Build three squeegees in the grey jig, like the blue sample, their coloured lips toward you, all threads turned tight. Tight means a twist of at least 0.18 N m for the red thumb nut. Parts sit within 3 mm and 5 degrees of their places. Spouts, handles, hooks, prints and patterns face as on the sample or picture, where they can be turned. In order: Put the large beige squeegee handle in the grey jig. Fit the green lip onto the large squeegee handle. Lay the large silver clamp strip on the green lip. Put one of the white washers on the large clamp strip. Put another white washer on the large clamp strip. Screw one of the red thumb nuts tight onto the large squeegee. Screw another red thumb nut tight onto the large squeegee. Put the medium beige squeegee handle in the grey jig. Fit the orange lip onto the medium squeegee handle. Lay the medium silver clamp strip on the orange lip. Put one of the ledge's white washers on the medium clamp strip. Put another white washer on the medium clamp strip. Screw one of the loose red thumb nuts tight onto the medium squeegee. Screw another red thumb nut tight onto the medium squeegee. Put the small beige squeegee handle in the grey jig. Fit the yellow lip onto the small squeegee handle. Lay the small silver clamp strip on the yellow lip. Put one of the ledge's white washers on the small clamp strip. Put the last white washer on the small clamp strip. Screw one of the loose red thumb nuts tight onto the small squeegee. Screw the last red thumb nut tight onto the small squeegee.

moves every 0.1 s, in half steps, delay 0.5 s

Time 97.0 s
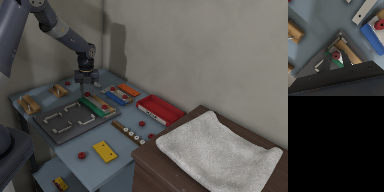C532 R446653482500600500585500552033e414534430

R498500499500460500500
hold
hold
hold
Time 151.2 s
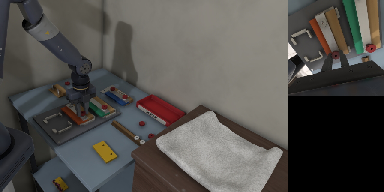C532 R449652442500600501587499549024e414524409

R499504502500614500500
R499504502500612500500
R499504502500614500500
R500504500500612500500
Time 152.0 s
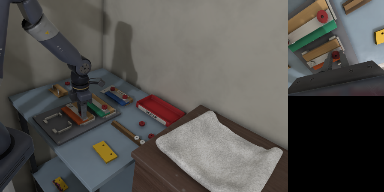C532 R449652442501600500541500409024e414524409

R500502500502614501500
R500502500500614500500
R500502500500612500500
R500502500500610500500
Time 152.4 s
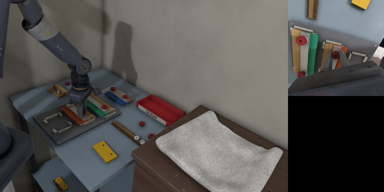C532 R449652442501600500460500408024e414524409

R500502500500612500500
R500502500500612500500
R500502500500596500500
R500502500500574500500
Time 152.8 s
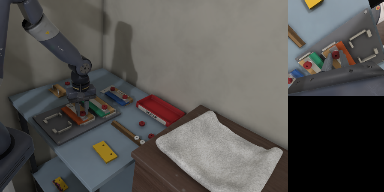C532 R449652442500600501405500468024e414524409

R500502500500544500500
hold
hold
hold
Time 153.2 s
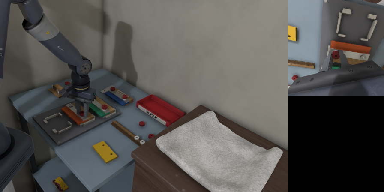C532 R449652442500600500410500544024e414524410

R500502500500500500510
R500502500500500500509
hold
hold
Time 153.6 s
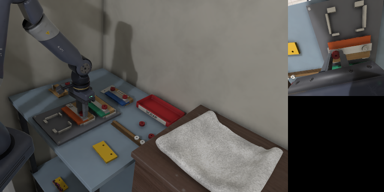C532 R449652442500600500420500560024e414524410

R498500499500478500500
R498500499500434500500
R500498500500400500500
R501498498500388500500
R500500497500384500500
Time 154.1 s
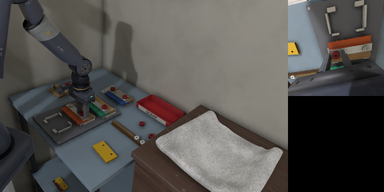C532 R449653443500600500420500560033e414524410

R498500499500380500500
R500500500500380500500
R500500500500382500500
R500500500500382500500
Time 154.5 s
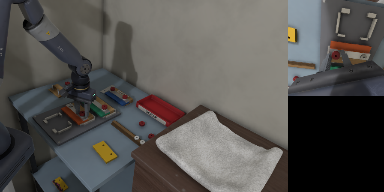C532 R449652443500600500401500512033e414524410

R498498499500382500500
R498498499500382500500
R500500497500382500500
R501500498500380500500
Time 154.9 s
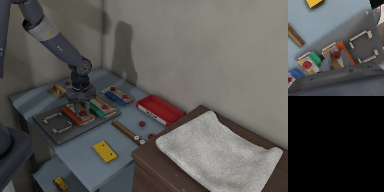C532 R449653442501600500429501430033e414524410

R500500500500380500500
R500500500500382500500
R500500500500380500500
R500498500500382500500
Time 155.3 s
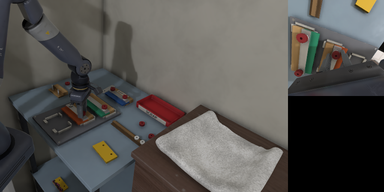C532 R449652442501600501509501400033e414524409

R498498499500382500500
R498500499500380500500
R500500500498382499500
R500500500498386499500
